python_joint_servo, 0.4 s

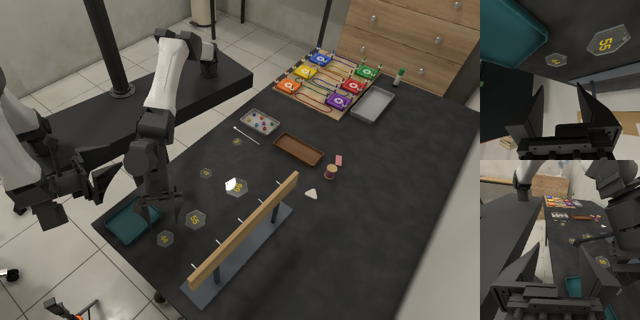R joints -14 26 138 55 16 47, 276 -176 924, 6 97 -22, 100 -5 4, 75. L joints 51 57 61 20 103 18, 472 -160 829, 59 -35 -73, 47 88 -4, 62. Camera 891 -282 1547, -48 43 -76, 65 76 2
right.servo_j([-0.245, 0.460, 2.411, 0.953, 0.287, 0.823])
right.gripper.move(0.075)
left.servo_j([0.883, 1.003, 1.064, 0.346, 1.806, 0.317])
left.gripper.move(0.062)

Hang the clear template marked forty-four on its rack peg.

left.servo_j([0.893, 1.091, 0.976, 0.361, 1.818, 0.272])
